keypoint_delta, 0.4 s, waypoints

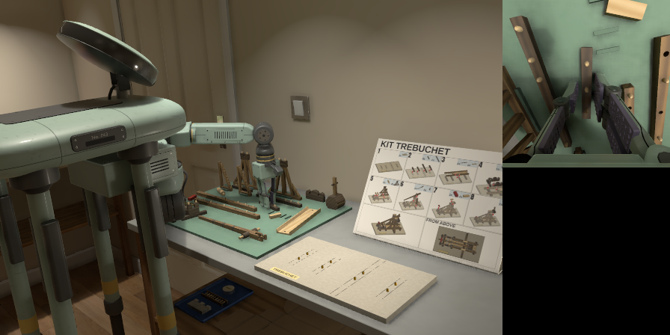R 12 603 1644, 0 100 1, -84 0 -55, 23. Base. Camera 1454, -2 28 96, 100 8 0

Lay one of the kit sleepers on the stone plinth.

R500500501481501486518501511 B500500500
